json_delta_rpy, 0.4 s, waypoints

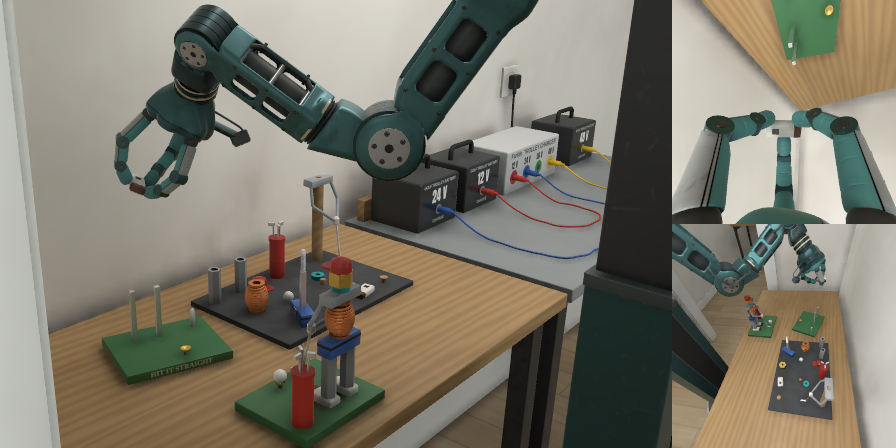R 526 263 264, 36 35 -86, -49 86 14, 27, tips 0 -21 151, 17 10 150, -21 12 152. Camera -384 936 606, 60 -72 -34, -77 -64 2

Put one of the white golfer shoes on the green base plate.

{"arm": {"position": {"x": 3.1, "y": 20.6, "z": -5.8}, "rotation": {"roll": -16.5, "pitch": 15.5, "yaw": 10.2}, "grip": 0.08, "thumb": {"thumb_x": 0.0, "thumb_y": 3.5, "thumb_z": -1.4}, "index": {"index_x": -5.5, "index_y": -3.4, "index_z": -2.6}, "middle": {"middle_x": 9.6, "middle_y": -5.8, "middle_z": -4.3}}}
